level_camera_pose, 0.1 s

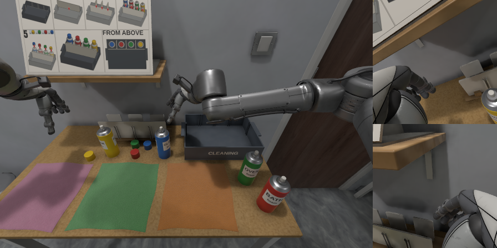R -66 328 500, -59 80 -1, -1 0 100, 97, tips 9 -5 134, 25 107 135, 6 108 135, -11 108 131. L -429 302 410, 0 100 0, 34 0 -94, 104, tips 9 10 133, 25 -112 135, 6 -113 135, -11 -113 131. Base. Head 0 38. Camera 546, 0 62 79, 100 0 0
R484582375441580499499500600097t500500500i500500500m500500500r500500500 L393575352500600500534500406104t500500500i500500500m500500500r500500500 B500500500 E500500

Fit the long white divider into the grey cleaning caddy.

R480585379439579499499500600085t501507500i500492500m500493500r500492500
